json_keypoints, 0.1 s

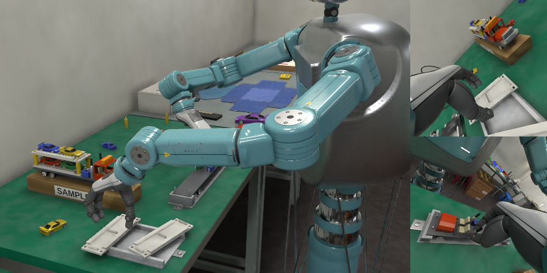R 428 33 61, -3 2 -100, -65 76 3, 0, tips 15 36 124, 17 56 125, 7 45 63. L 610 385 55, 0 0 -100, -92 38 0, 64, tips 15 -7 124, 24 -86 125, 6 -87 125. Base. Camera 384 1257 589, 3 -93 -36, -100 -3 1
{"right": {"points": [430.7, 30.2, 181.0, 434.2, 25.3, 60.7, 421.1, 40.4, 61.4], "thumb": [14.9, 36.0, 123.6], "index": [16.9, 55.6, 125.4], "middle": [6.8, 45.1, 63.1]}, "left": {"points": [610.3, 384.4, 175.4, 571.1, 400.8, 55.6, 648.8, 368.9, 55.2], "thumb": [15.1, -7.1, 124.1], "index": [23.9, -85.9, 125.0], "middle": [6.4, -86.5, 125.2]}, "base": [0.0, 0.0, 0.000]}

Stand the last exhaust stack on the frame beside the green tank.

{"right": {"points": [431.3, 29.4, 172.2, 434.6, 24.2, 51.9, 421.5, 39.3, 52.6], "thumb": [19.4, 56.1, 116.0], "index": [20.0, 34.7, 116.4]}, "left": {"points": [610.5, 384.2, 174.8, 571.0, 400.8, 55.1, 649.2, 368.6, 54.6], "thumb": [14.5, -6.7, 124.0], "index": [23.8, -86.1, 125.0], "middle": [6.3, -86.7, 125.2]}, "base": [0.1, 0.1, 0.000]}
